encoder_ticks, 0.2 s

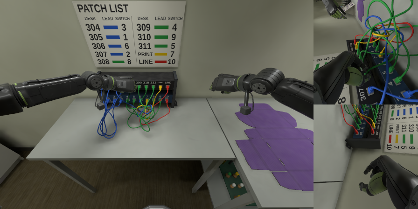R joints 89 67 -83 104 70 -43 -33, 590 -310 1009, 63 -33 -70, 45 89 -1, 15, tips 15 26 124, 15 68 125, 6 44 74, -10 40 66, -21 39 59. L joints 100 45 -108 89 105 -21 -71, 644 143 979, 76 0 -65, 1 100 0, 0, tips 15 -40 124, 17 -55 125, 6 -44 73, -10 -40 65, -21 -39 58. Torso joints 373. Base. Head 0 42. Camera 107 -1 1349, 75 0 -67, 0 -100 0
3060,2810,1099,3232,2839,1555,1668,15,15,26,124,15,68,125,6,44,74,-10,40,66,-21,39,59,3188,2555,823,3055,3238,1808,1240,0,15,-40,124,17,-55,125,6,-44,73,-10,-40,65,-21,-39,58,373,0,0,2048,2048,2522

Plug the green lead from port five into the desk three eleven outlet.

3060,2810,1099,3233,2839,1555,1668,15,15,26,124,14,68,125,6,44,73,-10,40,66,-21,39,59,3184,2551,829,3047,3244,1804,1232,0,21,-82,98,25,-16,99,6,-44,70,-10,-40,62,-21,-39,56,373,0,0,2048,2048,2522
